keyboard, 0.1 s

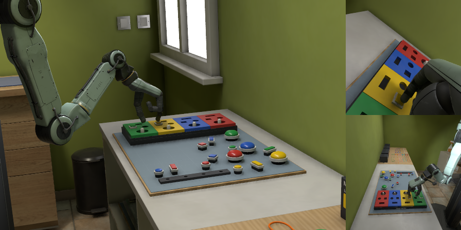R -110 487 1987, 0 100 0, 97 0 23, 21, tips 19 28 149, 20 84 151, 8 52 89, -13 48 80. Base. Camera 572, -1 24 97, 100 5 0

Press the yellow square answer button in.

> d1 f6
